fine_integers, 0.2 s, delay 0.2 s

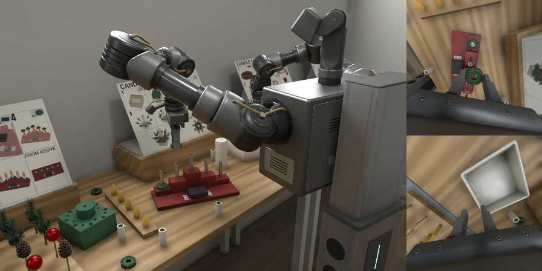R 558 -180 892, 0 0 -100, 28 96 0, 30. L 414 314 976, 1 1 -100, 95 -30 0, 39. Base. Camera -599 803 1432, 80 -48 -36, -52 -86 -2
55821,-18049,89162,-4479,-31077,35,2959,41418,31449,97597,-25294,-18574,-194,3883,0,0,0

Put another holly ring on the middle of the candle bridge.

55835,-18076,89176,-4480,-31084,29,2959,39400,25506,98532,-24398,-19766,-63,2921,15,-1,-4
